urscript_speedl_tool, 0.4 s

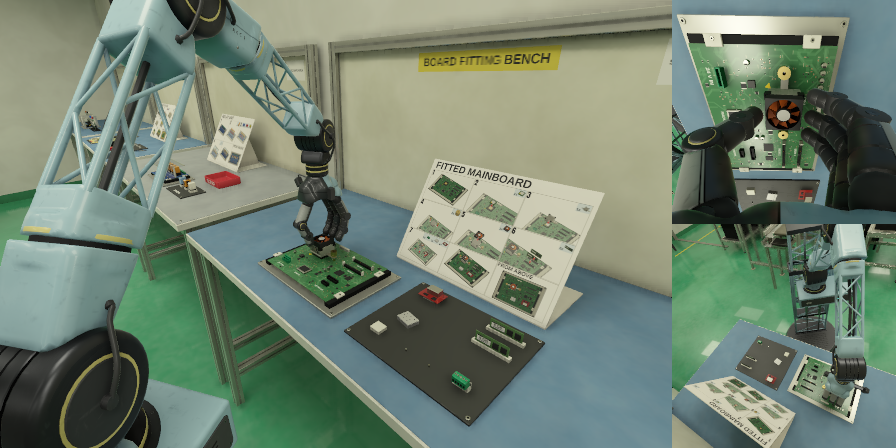R -61 446 927, 0 100 -1, 79 0 61, 55, tips 0 -40 176, 30 37 178, 0 38 178, -30 37 178. Base. Camera 527, -2 41 91, 100 5 0

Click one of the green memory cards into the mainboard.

speedl(in_tool([-0.002, 0.001, -0.008, 0.00, 0.00, 0.00]), a=5)
rq_move(154)
set_thumb([0.000, 0.003, 0.000])
set_index([0.000, 0.000, 0.000])
set_middle([0.000, 0.000, 0.000])
set_ring([0.000, 0.000, 0.000])
set_base([0.000, 0.000, 0.000])
